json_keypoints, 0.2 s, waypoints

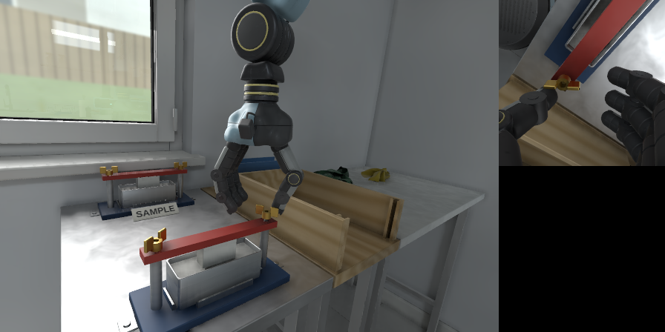R 572 -28 988, -3 -3 -100, 96 28 -3, 57, tips 0 -42 176, 30 38 178, 0 39 179, -30 38 178. Camera 345 354 1147, 53 -82 -21, -83 -56 7
{"arm": {"points": [574.7, -24.3, 1107.8, 534.5, -38.7, 989.2, 608.7, -17.0, 986.7], "thumb": [0.0, -41.7, 175.9], "index": [30.3, 37.9, 178.4], "middle": [0.0, 38.8, 178.5], "ring": [-30.3, 37.5, 177.7]}}

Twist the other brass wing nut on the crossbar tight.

{"arm": {"points": [567.2, 1.0, 1107.7, 527.7, -13.9, 989.0, 601.1, 8.5, 986.6], "thumb": [0.0, -41.6, 175.9], "index": [30.3, 38.7, 178.3], "middle": [0.0, 39.3, 178.5], "ring": [-30.3, 37.9, 177.8]}}
